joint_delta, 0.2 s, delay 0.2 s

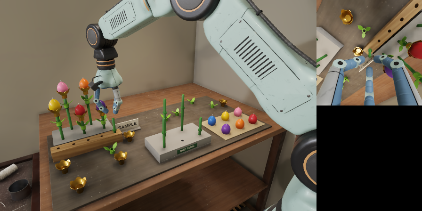R joints 0 31 71 0 69 8, 571 1 148, -1 0 -100, 99 -14 -1, 25, tips 0 -21 146, 18 10 147, -17 10 146. Torso joints 239. Base. Camera 31 407 452, 57 -71 -41, -79 -62 -2

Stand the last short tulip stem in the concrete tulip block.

R500505515501476497499t500500500i500500499m499500500 B500500500
